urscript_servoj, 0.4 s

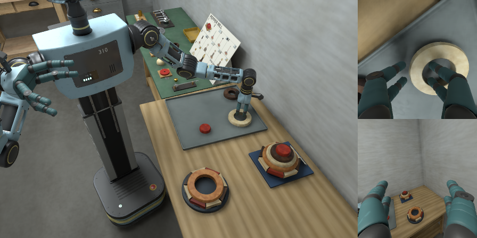R joints 36 36 17 143 -97 78 -72, 398 -152 607, 65 76 -7, 75 -65 -11, 112, tips 19 -66 131, 19 66 131, -19 66 131, -19 -66 131. L joints 5 38 35 60 27 -89 85, 319 637 31, 0 -1 -100, 64 -77 0, 43, tips 18 29 131, 19 -30 131, -19 -30 131, -19 29 131. Torso joints 821. Base. Camera 957 -162 984, -59 36 -72, 54 84 -2
servoj([0.6332, 0.6352, 0.2894, 2.4900, -1.6867, 1.3655, -1.2609]) # right
rq_move(0) # right
set_thumb([0.019, -0.066, 0.131]) # right
set_index([0.019, 0.066, 0.131]) # right
set_middle([-0.019, 0.066, 0.131]) # right
set_ring([-0.019, -0.066, 0.131]) # right
servoj([0.0818, 0.6578, 0.6168, 1.0552, 0.4693, -1.5510, 1.4855]) # left
rq_move(156) # left
set_thumb([0.018, 0.029, 0.131]) # left
set_index([0.019, -0.030, 0.131]) # left
set_middle([-0.019, -0.030, 0.131]) # left
set_ring([-0.019, 0.029, 0.131]) # left
set_torso([0.821])
set_base([0.000, 0.000, 0.0000])

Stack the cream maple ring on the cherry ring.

servoj([0.0805, 0.6511, 0.6133, 1.0463, 0.4624, -1.5270, 1.4857]) # left
rq_move(189) # left
set_thumb([0.018, 0.022, 0.131]) # left
set_index([0.019, -0.023, 0.131]) # left
set_middle([-0.019, -0.022, 0.132]) # left
set_ring([-0.019, 0.023, 0.131]) # left
set_base([0.000, 0.000, 0.0001])
